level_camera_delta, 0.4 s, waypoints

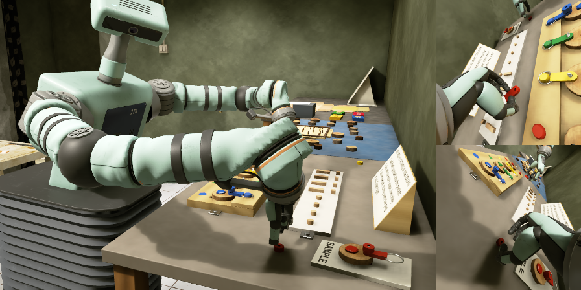R 104 295 569, 0 100 0, 38 0 92, 15, tips 14 20 91, 14 58 92, 5 36 62. L 192 269 932, 2 100 -4, -44 4 90, 5, tips 14 -26 90, 15 -50 92, 5 -37 57. Base. Camera 1118, 0 23 97, 100 -1 0

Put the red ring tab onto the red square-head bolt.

R500500500500500500501t500500500i500500500m500500500 L473496531499550500497t500498499i500503499m500500500 B500499500
